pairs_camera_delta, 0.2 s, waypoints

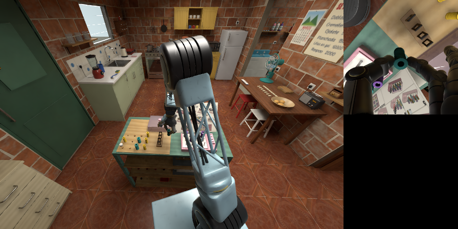R -25 132 956, -7 71 70, -68 -55 49, 23, tips 0 -25 175, 30 96 176, 0 22 178, -30 98 176. Base. Head -15 41. Camera 1765, 0 -76 -65

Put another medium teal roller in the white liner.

position x=+54 y=-1 z=-3 rotation rx=-0.1 ry=+0.2 rz=-0.2 grip=-15 thumb thumb_x=+0 thumb_y=+16 thumb_z=-5 index index_x=+0 index_y=-1 index_z=+1 middle middle_x=+0 middle_y=-24 middle_z=-10 ring ring_x=+0 ring_y=-1 ring_z=+0 | base forward=+0 left=+0 turn_left=+0.0
